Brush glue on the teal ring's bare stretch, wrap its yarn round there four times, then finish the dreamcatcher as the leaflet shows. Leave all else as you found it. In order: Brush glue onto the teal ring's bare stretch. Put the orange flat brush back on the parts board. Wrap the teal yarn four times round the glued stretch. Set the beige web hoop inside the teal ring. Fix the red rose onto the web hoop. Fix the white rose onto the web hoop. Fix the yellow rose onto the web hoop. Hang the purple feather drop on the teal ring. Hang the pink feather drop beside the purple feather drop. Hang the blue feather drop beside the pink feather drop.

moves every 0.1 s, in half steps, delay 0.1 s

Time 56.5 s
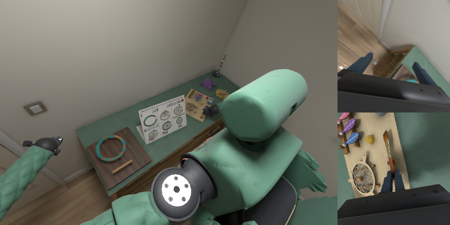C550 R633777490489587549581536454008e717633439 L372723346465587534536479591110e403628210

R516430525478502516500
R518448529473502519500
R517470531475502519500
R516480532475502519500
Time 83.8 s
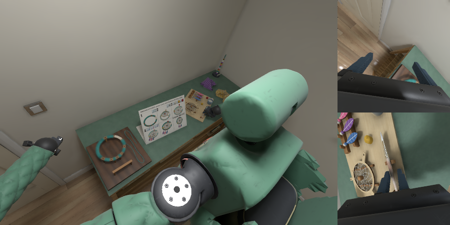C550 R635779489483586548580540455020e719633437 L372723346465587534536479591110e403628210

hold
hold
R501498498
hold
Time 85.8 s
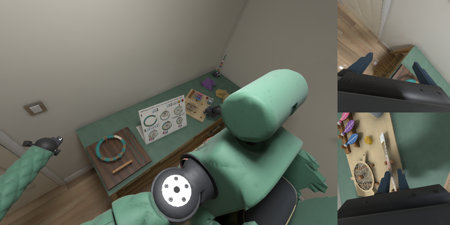C550 R636778488483586548580541455021e720632436 L372723346465587534536479591110e403628210

R504496498 L530506513497506498497
R505492496 L562516528494510495500
R506480495 L581524539490514493500
R506464495 L590528544489516491497
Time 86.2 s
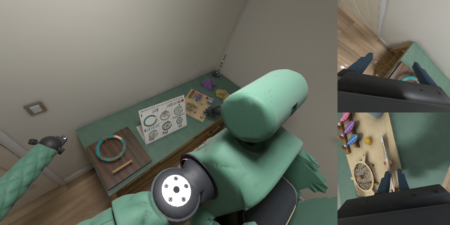C550 R637778488483586548580541455020e721632435 L378725349468588534539480590107e401628214

R506440495500498500500 L591526545490516493500e470506575
R504424498498494499520 L593526544490516493497
R495430504496482495500 L593524544489516491500
R483448509496470489500 L594528542489516491497
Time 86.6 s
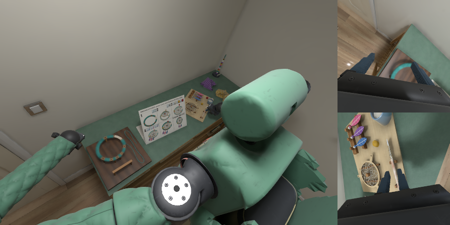C550 R638766488483586547581540457020e727627428 L398731359477592530549485586101e395630228

R475466516496464489500 L590526544490516493500e478516594
R473476519494462488500 L593528544489516491497e480516598
R474484518495464486500 L590526544489516491500e484518599
R473484515495464486500 L593526544489516491497e487522601
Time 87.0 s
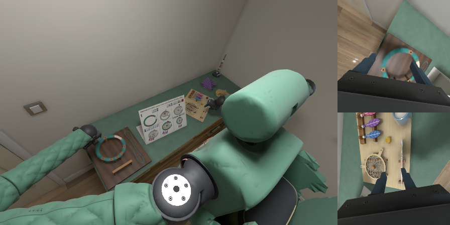C550 R633758491479590539592531477040e728625426 L418738369486596524558489581095e391634246

R476484514494464488500 L595524543489518491500e491520609
R476484515494462488500 L592524541490518493497e495520608
R473484515496462489500 L592524541490516493500e501526610
R473484515497464488500 L592526541489516491497e506528610
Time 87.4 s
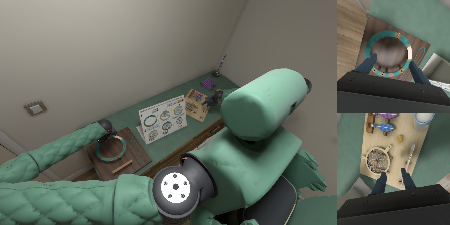C550 R628756495478593529598522503040e726626429 L439744380494598517568491573089e389638268

R475484516495464486500 L593526544489516491500e511526614
R475484516494464488500 L590526544489516491497e516526613
R476486514494464488500 L585530540490514493500e521532604
R476484514495464486500 L579534538492512494497e526538598
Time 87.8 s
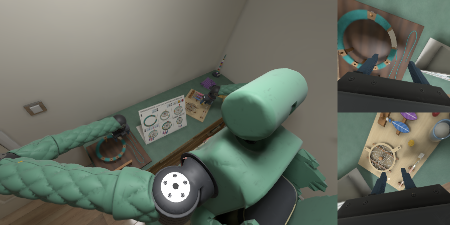C550 R622753499480596520595514529040e722628434 L459750390501600509575493565083e391643291

R475482516495464486500 L564544532496510495500e527538584
R478484516494464488500 L546550525498506496497
R476484514494464488500 L532554517
R478484516497464488500 L523548513500500500497
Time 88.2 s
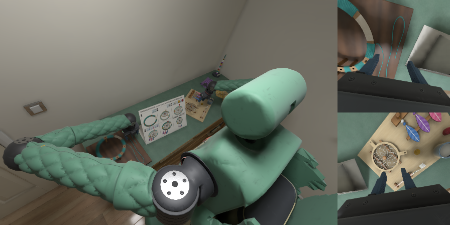C550 R617751503485598511584507554040e717630439 L473760398505600504580493560077e396651308

R475484516497464488500 L512534507
R478484516494466488500 L503516502502500501497
R478484516494466488500 L501506498
R479484517497466488500e455508539 L501500496501500498497
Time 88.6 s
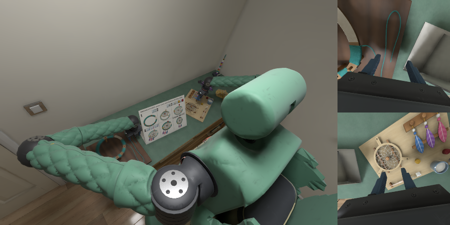C550 R612748507492600504567502574040e711632445 L476768400505600504580494560071e399657312

R482486514496472489500
R488490509496480492500 L500498497500500500497
R493494502498488496500
L501496498500500500497
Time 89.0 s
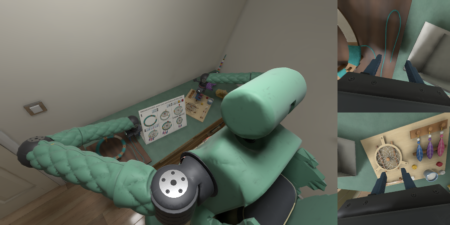C550 R608746511499600499550501587040e705633450 L476769400506600504580493560065e399657312

hold
L501498496502500501497
hold
L500498497500500500497
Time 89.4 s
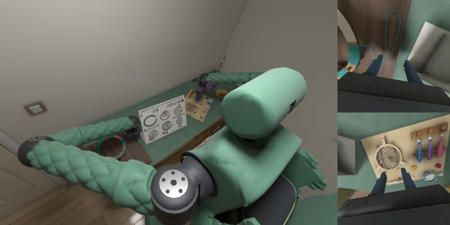C550 R608746511500600499548501588040e705633451 L477768400505600504580493560059e399657312

hold
L500498497500500500497
R500496497 L498498496
L498498496500500500497
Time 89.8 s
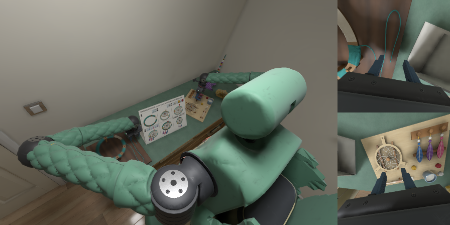C550 R608746511500600499548501588040e705633451 L476769400505600504580493560053e399658312

hold
L500498497500500500497
hold
L500498497500500500497
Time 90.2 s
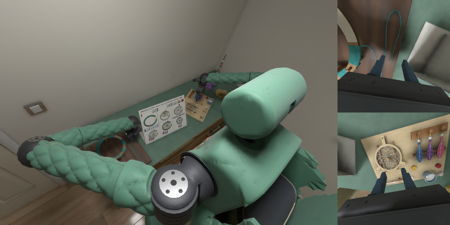C550 R608746511500600499548501588040e705633451 L476769400505600504580493560047e399657312

hold
L500498497500500500497
hold
L500498497501500498497
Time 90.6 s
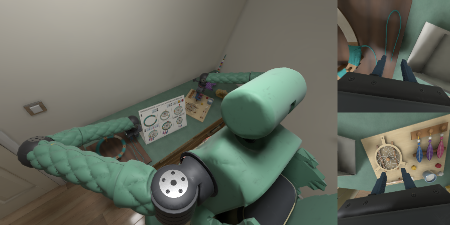C550 R608746511500600499548501588040e705633451 L476769400505600504580494560041e399657312

hold
L500496497500500500497
hold
L500498497500500500497
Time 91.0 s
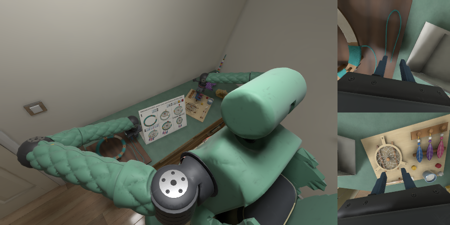C550 R608746511500600499548501588040e705633451 L476769400506600504580493560035e399658312

hold
L500498497502500501497
hold
L501498496500500500497
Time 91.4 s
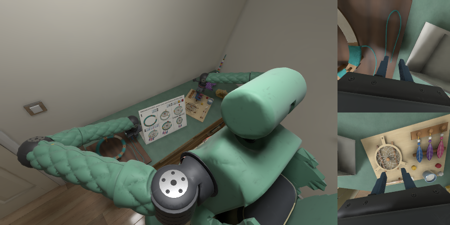C550 R608746511500600499548501588040e705633451 L476769400505600504580493560029e399658312

hold
L500498497500500500497
hold
L500496497500500500497
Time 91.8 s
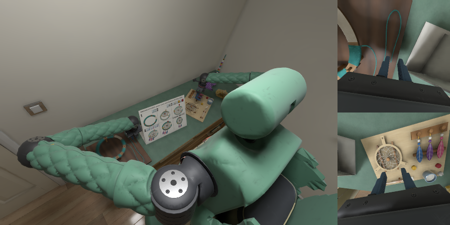C550 R608746511500600499548501588040e705633451 L476769400505600504580493560023e399658312

hold
L500508497500500500497e505502514
L498532496e509516515
L496546495e513528513
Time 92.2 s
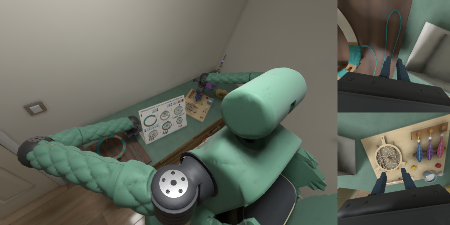C550 R608746511500600499548501588040e705633451 L476769400505600504580493560017e399658312

L498540496e511526511
L501526498e510518513
L501520498
L500512497501502498497
